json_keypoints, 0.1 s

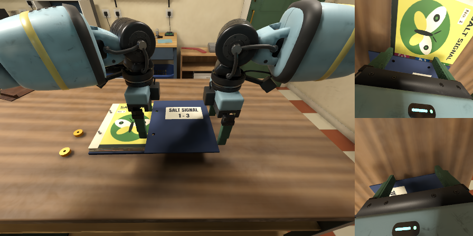R 500 -178 65, 0 -1 -100, -99 17 0, 104. L 559 14 64, 0 2 -100, 99 -17 0, 104. Base. Head -11 41. Camera 237 -16 341, 74 -14 -66, -19 -98 0
{"right": {"points": [500.5, -176.8, 184.6, 561.0, -188.9, 64.4, 438.8, -167.6, 64.7]}, "left": {"points": [558.8, 12.1, 184.5, 620.2, 3.5, 64.6, 498.4, 24.6, 64.4]}, "base": [0.0, 0.0, 0.000], "head": [-0.191, 0.716]}

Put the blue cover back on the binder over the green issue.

{"right": {"points": [510.9, -145.4, 188.6, 572.5, -155.4, 68.7, 450.1, -134.6, 68.4]}, "left": {"points": [570.3, 39.1, 188.5, 631.3, 29.6, 68.5, 509.3, 49.5, 68.5]}, "base": [0.0, 0.1, 0.000]}
